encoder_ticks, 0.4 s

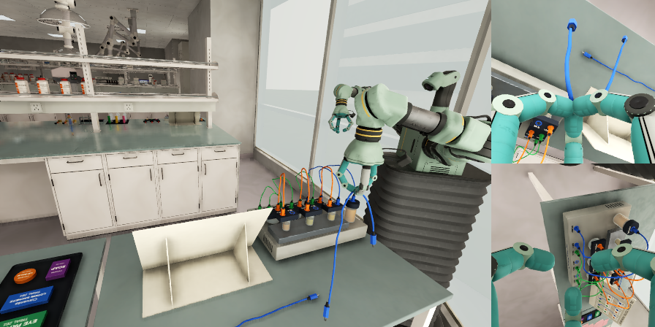R joints 131 52 -111 115 -73 85 119, 400 -167 400, -3 42 -91, -4 91 42, 40, tips 0 -28 133, 24 14 133, -24 14 133. L joints 137 70 -124 68 -129 133 42, 424 602 378, 0 -1 -100, -9 100 -1, 0, tips 0 8 133, 6 -4 133, -7 -4 133. Torso joints 416. Base. Camera 572 1256 658, 23 -91 -33, -97 -26 4
3542,2645,785,3353,1220,3015,3398,40,0,-28,133,24,14,133,-24,14,133,3602,2841,641,2823,586,3559,2522,0,0,8,133,6,-4,133,-7,-4,133,416,0,0,2048

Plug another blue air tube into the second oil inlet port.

3480,2668,811,3299,1272,2986,3304,39,0,-28,133,24,14,133,-24,14,133,3726,2752,602,2836,579,3728,2489,14,0,-9,119,-16,9,110,15,9,110,416,0,0,2048
